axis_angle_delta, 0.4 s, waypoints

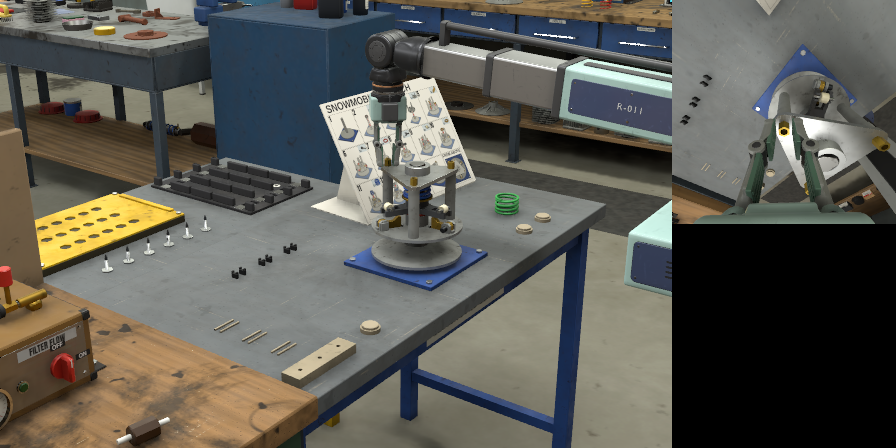R 756 -1 214, 0 0 -100, -74 -67 0, 20. Base. Camera -333 1516 795, 59 -72 -36, -78 -62 -2

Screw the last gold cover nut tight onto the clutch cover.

position: 0.0 0.0 0.0; rotation: 0.16 -0.95 0.28 0.1; gripper: 0.0
base: 0.0 0.0 0.0
